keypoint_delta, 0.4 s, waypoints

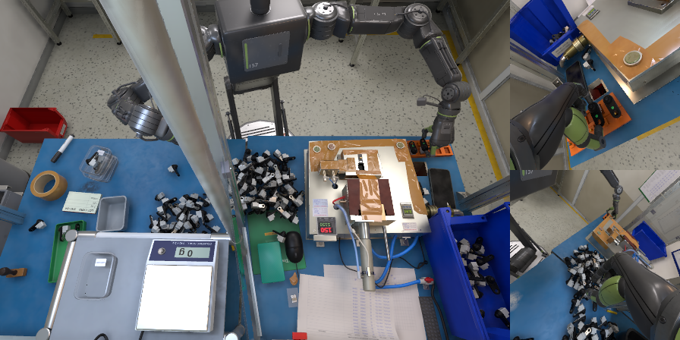R -187 779 435, -1 100 2, 99 0 14, 6, tips 15 32 125, 15 62 126, 7 43 74, -10 40 66, -21 39 59. L 615 976 536, -2 99 10, 2 -10 99, 31, tips 15 -15 108, 16 -79 109, 6 -45 62, -10 -43 56, -22 -42 51. Base. Camera 1014, -3 91 41, 100 3 0

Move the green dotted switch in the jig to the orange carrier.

R500500500496500499505500501t500500500i499500500m500500500l500500500 L500502504499503479500499509t501492498i501507498m500501501r500500500l500500500 B500500500
